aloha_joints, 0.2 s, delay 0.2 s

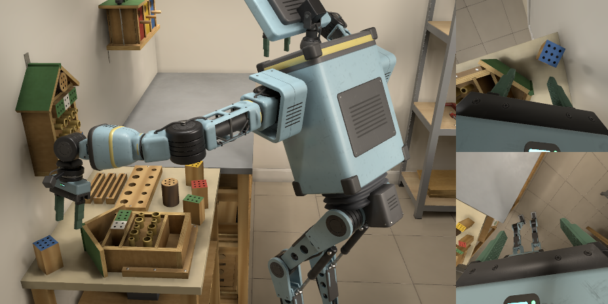R joints 130 37 -66 110 -65 116 -99, 399 -166 1174, 0 0 -100, 0 -100 0, 110. L joints 121 99 -100 63 -103 81 -111, 255 840 919, -8 25 -97, 97 23 -2, 66. Torso joints 419. Base. Camera -837 1251 1665, 66 -61 -45, -68 -73 -1
[2.106, 1.722, -1.750, 1.099, -1.795, 1.408, -1.931, 0.60, 2.277, 0.643, -1.153, 1.912, -1.141, 2.018, -1.727, 1.00, 0.419, 0.000, 0.000, 0.000]

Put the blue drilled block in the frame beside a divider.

[2.037, 1.605, -1.805, 0.869, -1.735, 1.202, -2.189, 0.60, 2.277, 0.644, -1.153, 1.913, -1.140, 2.018, -1.727, 1.00, 0.419, 0.000, 0.000, 0.000]
